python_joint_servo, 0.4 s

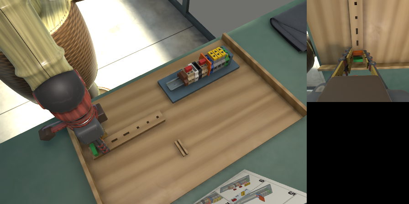R joints -17 14 43 100 1 23 -85, 481 137 56, 0 0 -100, 98 19 0, 35. Torso joints 261. Camera 738 235 644, -48 12 -87, 33 94 -5
arm.servo_j([-0.291, 0.236, 0.753, 1.737, 0.013, 0.409, -1.478])
arm.gripper.move(0.035)
torso.move(0.261)

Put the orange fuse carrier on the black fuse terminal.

arm.servo_j([-0.311, 0.146, 0.706, 1.784, 0.012, 0.499, -1.457])
arm.gripper.move(0.025)
